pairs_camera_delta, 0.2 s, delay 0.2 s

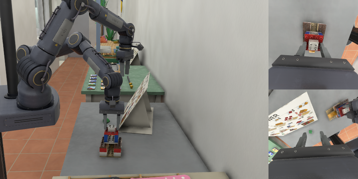R -51 -87 1298, -4 96 29, -42 25 -87, 46. L -105 173 1145, -4 96 29, -100 -4 -3, 46. Base. Camera 619, 4 -96 -29

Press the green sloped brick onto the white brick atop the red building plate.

R: position x=+0 y=+0 z=+0 | L: position x=-15 y=-44 z=+15 rotation rx=+0.0 ry=+0.0 rz=-0.1 | base forward=+0 left=+0 turn_left=+0.0
